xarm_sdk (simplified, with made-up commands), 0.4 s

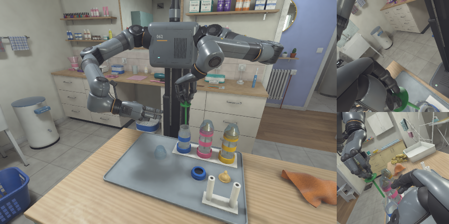R 461 -26 245, -78 45 -43, 50 87 0, 91, tips 16 -7 124, 28 100 125, 6 100 125, -13 40 66. L 409 121 291, 0 1 -100, 42 91 1, 6, tips 17 -33 124, 24 -55 124, 6 -56 125, -14 -42 57. Camera 1073 185 550, -88 -19 -44, -21 98 0
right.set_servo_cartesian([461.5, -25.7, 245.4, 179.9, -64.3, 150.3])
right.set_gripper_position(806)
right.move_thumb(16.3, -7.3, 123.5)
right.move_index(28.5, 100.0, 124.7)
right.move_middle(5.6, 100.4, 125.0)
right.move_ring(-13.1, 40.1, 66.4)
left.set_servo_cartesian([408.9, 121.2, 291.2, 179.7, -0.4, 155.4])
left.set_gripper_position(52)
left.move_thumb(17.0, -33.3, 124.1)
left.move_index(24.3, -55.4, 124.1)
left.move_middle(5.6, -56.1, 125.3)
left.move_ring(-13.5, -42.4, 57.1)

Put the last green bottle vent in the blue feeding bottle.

right.set_servo_cartesian([461.4, -25.8, 245.4, 179.9, -64.3, 150.3])
right.set_gripper_position(804)
right.move_thumb(16.3, -7.2, 123.8)
right.move_index(28.5, 99.6, 124.7)
right.move_ring(-13.3, 40.2, 65.9)
left.set_servo_cartesian([404.9, 122.1, 255.6, 180.7, 1.9, 155.4])
left.set_gripper_position(0)
left.move_thumb(17.1, -42.4, 121.7)
left.move_index(24.3, -52.1, 123.2)
left.move_middle(5.6, -50.3, 122.7)
left.move_ring(-13.3, -42.3, 57.5)
